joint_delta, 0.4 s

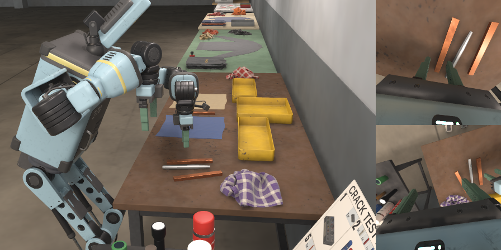R joints 141 68 -85 116 -69 110 -128, 393 -343 269, 0 0 -100, 0 100 0, 110. L joints 107 -3 -80 79 79 -99 94, 470 -89 84, 0 0 -100, 24 -97 0, 40. Torso joints 414. Base. Camera 661 -1459 701, -12 92 -37, 99 13 -1

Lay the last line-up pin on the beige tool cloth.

L511385498348486516403500 B500500500
